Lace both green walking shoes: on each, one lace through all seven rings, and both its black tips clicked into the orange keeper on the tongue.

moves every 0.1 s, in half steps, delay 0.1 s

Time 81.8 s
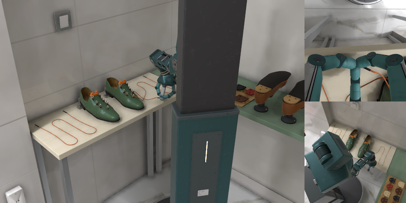C529 R510729663485599497405485474000t500493636i508505637m493504637e533651604

R484516498i499499499m501499499
R496506500498500501500t500499500i501500500m499500500
R500500500t500499500i501501500m499501500
Rt500498500i502501500m498501500
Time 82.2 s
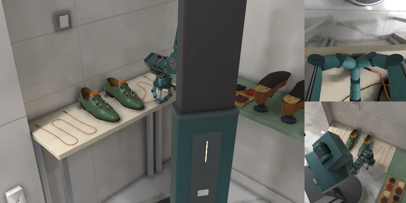C529 R508732663486599497404486474002t500492636i509505637m492505637e530651606

Rt500495500i504502500m496502500
Rt500494501m496502500
hold
hold
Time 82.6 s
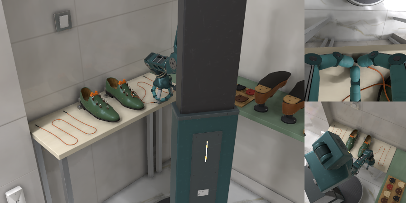C529 R507732662486599496404486474011t500487636i512507637m488507637e530651606

Rt500499500
hold
hold
R497486499502492499500
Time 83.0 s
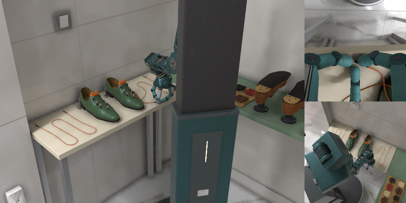C529 R508732662486599496405486474013t500485636i513507637m487507637e530651606

R493474500502480496500
R483478496506444494500
R474490493508410490500
R470494491510390489500
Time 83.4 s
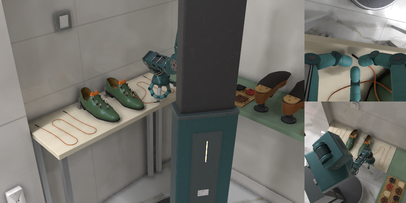C529 R505728662490599496414490449013t500485636i513507637m487507637e531651604

R470492491510390489500
R477496494509410492500
R483500496507438496500
R492502498503468498500
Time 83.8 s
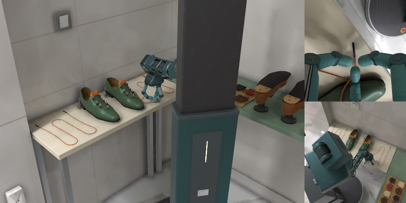C529 R500727661500600499466499406013t500485636i513507637m487507637e535652596

hold
hold
hold
R502510499501504502500
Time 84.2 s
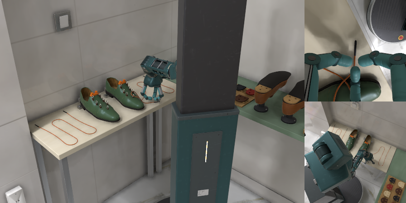C529 R499727661501600500475500403013t500485636i513507637m487507637e536652595

R502518499499508503500
R502524499498508501500
R499522503500504500500
R498520501
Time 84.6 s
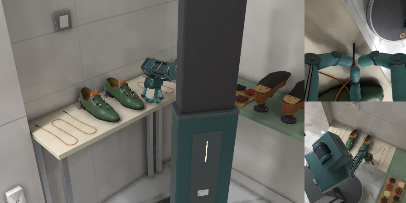C529 R500731660500600499471499404013t500485636i513507637m487507637e535652596

R498516501
hold
hold
Rt500505500i496498500m503499502
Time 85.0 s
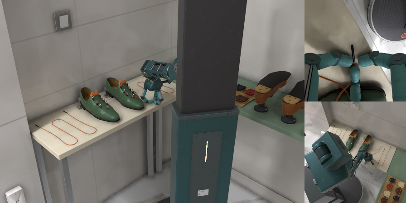C529 R499733661499600500471500404012t500485636i513507636m489507635e534652597

hold
Rt500505500i496498500
Rt500504500i496498500m503498501
Rt500504500i496498500
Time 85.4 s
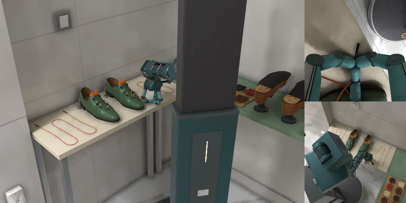C529 R499733661499600500471500404003t500491636i509505636m492505635e534652597

Rt500505500i501500500m499501501
Rt500503498i496498497m502499499
Rt500504497i494496496m505497498
R503500498m505497498
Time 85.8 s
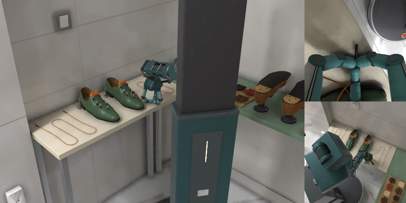C529 R499733661499600500471500404002t500493637i509505637m492505635e534652597

R503488498
R502476499i494496496m504498498
R500468500t500504497i493496495m505497497
R500472500t500503498i495497497m503498498
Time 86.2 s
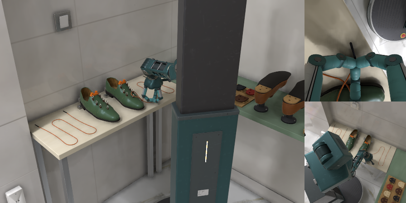C529 R499730661500600500471500404000t500493636i507504637m493504636e535652596

hold
R500496500
hold
hold
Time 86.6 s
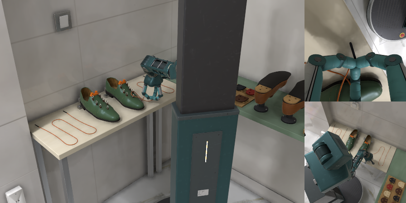C529 R499727661500600500471500404000t500493636i507504637m494504636e536652595

hold
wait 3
R498490501503516505500
R496482500506536513500
R491478501509566521500
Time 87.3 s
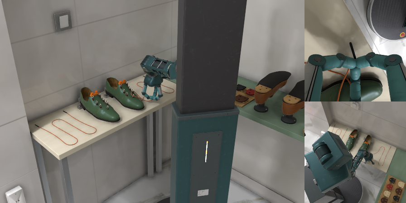C529 R499726661499600500468500405000t500493636i507504637m494504636e536652595

R485478503510590527500
R482478505511602531500i495497496
R479480504507604533500t500504497i494496495m504498496
R476480504503606534500t500505497i493496495m505497496
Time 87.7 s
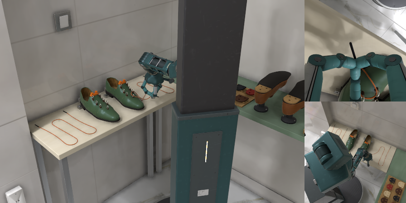C529 R496722661484598512422495437000t500493636i507504637m494504636e535652595

R474480505498604534500i492495494
R474480505494604535500t500506496i491495493m507496495
R473480503492604536500t500507495i490494492m508496494
R470480505491602537500
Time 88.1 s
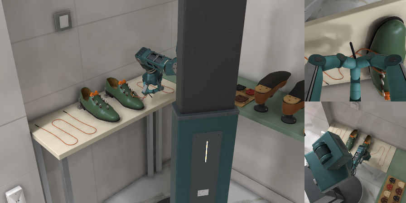C529 R491718662476593528404473505000t500493636i507504637m494504636e532652599

R470480505488602536500
R470480505484602534500
R467482505480602532500
R464484504478602529500
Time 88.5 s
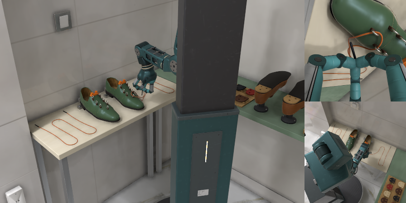C529 R485713663477589538441456568000t500493636i507504637m494504636e530651602

R464486504476602525500
R462492503471602518500
R463500505470598512500
R467506505473578506500
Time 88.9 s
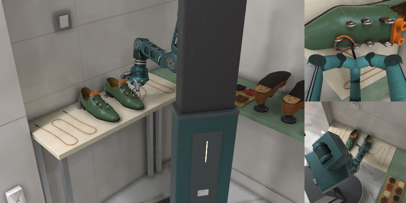C529 R478711664489593536510465593000t500493636i507504637m494504636e526650608

R478512502478550500500
R488510500487524499500
Rt500505497i493496495m505497496
Rt500503498i495497497m503498498
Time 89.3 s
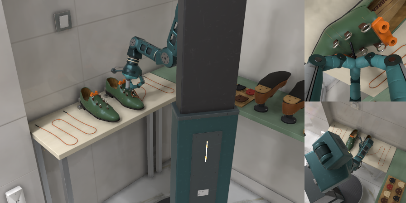C529 R473713664500597523547480586000t500493636i507504637m494504636e521647614

Ri495497496
hold
hold
hold
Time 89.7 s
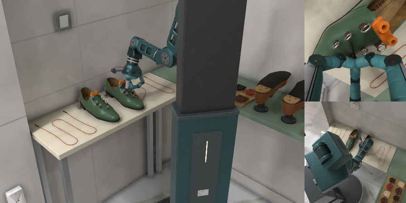C529 R473713664500597523547480586000t500493637i507504637m494504636e521647614

R493502497500504500500
R487502494497508499500
R480502491
R474502493
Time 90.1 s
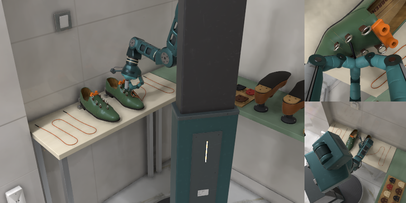C529 R472713663501598522549480585000t500493637i507504637m494504636e521647614

R471504492
R474504493
R485502495
R494500499
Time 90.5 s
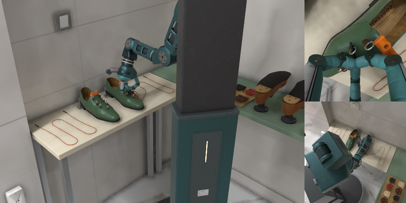C529 R466714662501598522550481584000t500493637i507504637m494504636e518646615

hold
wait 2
R501500502i495497496
Rt500501498i497499497m501500498
R503500501t500496499i502501498m497502499
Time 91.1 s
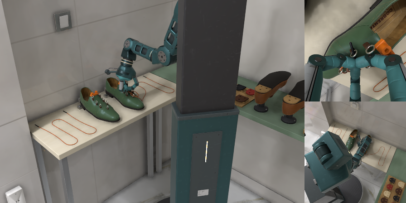C529 R466714662501598522550481584000t500493637i507504637m494504636e518646615

R502498499t500492500i505503499m494504500
R502488496i506503500m495503501
R501476494
R501470494
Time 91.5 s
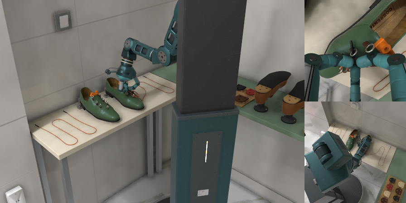C529 R466713662501598522550481585010t500486636i511506636m489506636e518646615

R501470494
R502480496
hold
hold
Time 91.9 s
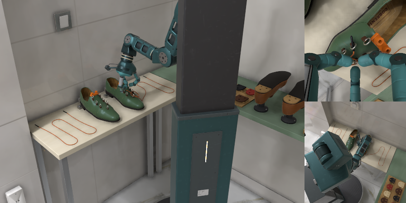C529 R466707661501598522550481584013t500485636i513508637m488507636e519647614

hold
R493498497509514496500t500499500m499501500
R486498493521532491500
R478506488538552489500
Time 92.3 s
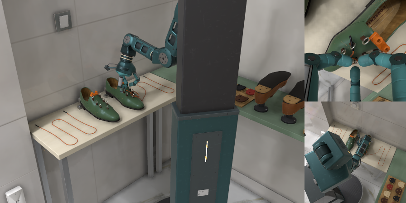C529 R466707660504597525555476580014t500485636i513508637m487507636e519647613

R472514487556566490500
R467518486568564499500
R465520487573554510500
R466522491570540517500
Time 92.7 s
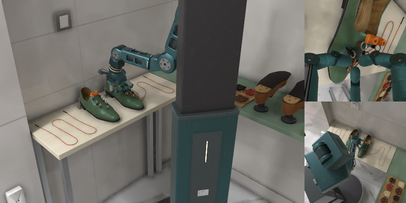C529 R461709659525580554579450536015t500484636i513508637m487508636e518649604

R469524496564528521500
R479526504549516521500
R489528509537508517500
R504522514521504510500
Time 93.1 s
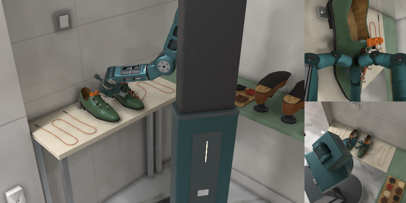C529 R455714659529557577589454501015t500484636i513508637m487508636e514648598

R511512514
R512504511
Rt500503500i498499500m502499500
Rt500505500i496498500m504498500
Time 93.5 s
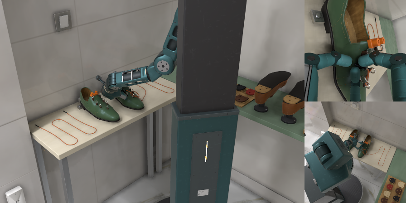C529 R457716662528553580590457497014t500485636i513508636m487508636e513648598

Rt500505500m504498500
Rt500504500i495497500m504497500
Rt500504500i495497500m504497500
Rt500504500i499500500m501500500
